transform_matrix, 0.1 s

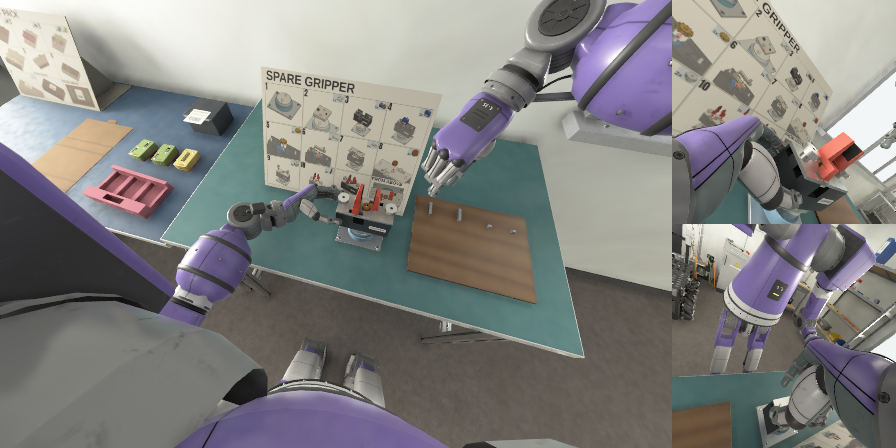R 377 -100 1087, -7 2 -100, -76 64 7, 18, tips 15 24 124, 15 70 126, 7 44 74, -10 40 66. L 378 83 934, -1 -98 -20, -100 1 0, 53, tips 15 -13 125, 21 -81 125, 4 -82 125, -13 -81 121. Base. Head 15 61. Camera 85 17 1402, 47 13 -87, 26 -97 0
right matrix: -0.641 -0.764 -0.074 0.377 -0.767 0.642 0.017 -0.100 0.034 0.067 -0.997 1.087; gripper: 0.018; thumb: 0.015 0.024 0.124; index: 0.015 0.070 0.126; middle: 0.007 0.044 0.074; ring: -0.010 0.040 0.066
left matrix: -0.005 -1.000 -0.010 0.378 -0.198 0.011 -0.980 0.083 0.980 -0.003 -0.198 0.934; gripper: 0.053; thumb: 0.015 -0.013 0.125; index: 0.021 -0.081 0.125; middle: 0.004 -0.082 0.125; ring: -0.013 -0.081 0.121
base: 0.000 0.000 0.000
head: 0.261 1.065

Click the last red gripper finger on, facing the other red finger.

right matrix: -0.661 -0.747 -0.074 0.377 -0.750 0.662 0.018 -0.105 0.035 0.068 -0.997 1.086; ring: -0.010 0.041 0.065
left matrix: -0.004 -1.000 -0.010 0.378 -0.198 0.011 -0.980 0.084 0.980 -0.002 -0.198 0.934; gripper: 0.056; thumb: 0.015 -0.012 0.125; index: 0.021 -0.083 0.125; middle: 0.004 -0.084 0.125; ring: -0.013 -0.083 0.121
